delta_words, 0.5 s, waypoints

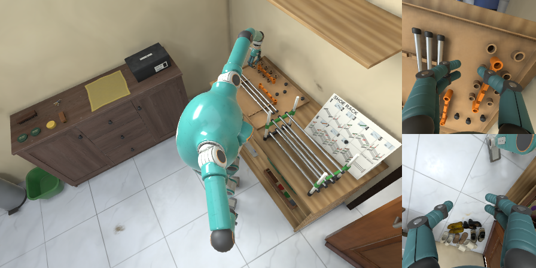R -34 1479 298, 0 100 2, 54 -2 84, 59, tips 0 -39 145, 12 37 146, -12 37 146. L 231 1305 1439, -11 99 -8, 77 13 62, 30, tips 0 24 145, 12 -23 146, -12 -23 146. Base. Camera 2115, -12 84 53, 99 14 0

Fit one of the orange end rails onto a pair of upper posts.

R right 0 tipaway 0 open 1t500500500i500500500m500500500 L right 108 down 13 near 70 tipnear 3 cw 11 tipleft 4 open 1t500500500i500500500m500500500 B500500500
